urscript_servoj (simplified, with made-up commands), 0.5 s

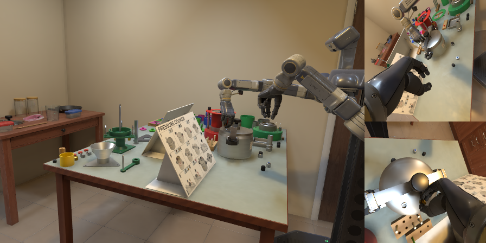R joints -9 94 -94 25 112 -93 -92, 588 18 177, 20 -28 -94, -55 76 -34, 12, tips 15 30 124, 24 56 126, 7 58 126, -10 40 66, -21 40 59. L joints 90 85 -53 101 116 -97 -33, 359 352 312, 0 0 -100, -62 79 0, 21, tips 15 -29 124, 24 -65 125, 6 -65 126, -10 -40 66, -22 -39 60. Torso joints 558. Base. Camera 369 1457 493, 32 -92 -21, -94 -33 4
right: servoj([-0.1499, 1.6441, -1.6369, 0.4309, 1.9563, -1.6208, -1.6008])
right: rq_move(222)
right: set_thumb([0.015, 0.030, 0.124])
right: set_index([0.024, 0.056, 0.126])
right: set_middle([0.007, 0.058, 0.126])
right: set_ring([-0.010, 0.040, 0.066])
right: set_little([-0.021, 0.040, 0.059])
left: servoj([1.5750, 1.4862, -0.9307, 1.7615, 2.0202, -1.6899, -0.5767])
left: rq_move(200)
left: set_thumb([0.015, -0.029, 0.124])
left: set_index([0.024, -0.065, 0.125])
left: set_middle([0.006, -0.065, 0.126])
left: set_ring([-0.010, -0.040, 0.066])
left: set_little([-0.022, -0.039, 0.060])
set_torso([0.558])
set_base([0.000, 0.000, 0.0000])

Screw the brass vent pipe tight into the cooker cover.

right: servoj([-0.0045, 1.6671, -1.6656, 0.6900, 1.8996, -1.3600, -0.7407])
right: rq_move(255)
right: set_thumb([0.017, 0.044, 0.120])
right: set_index([0.022, 0.049, 0.123])
right: set_middle([0.006, 0.050, 0.123])
right: set_ring([-0.010, 0.040, 0.063])
right: set_little([-0.021, 0.040, 0.056])
left: servoj([1.5745, 1.4855, -0.9319, 1.7626, 2.0189, -1.6887, -0.5763])
left: rq_move(199)
left: set_ring([-0.010, -0.040, 0.065])
left: set_little([-0.021, -0.039, 0.059])
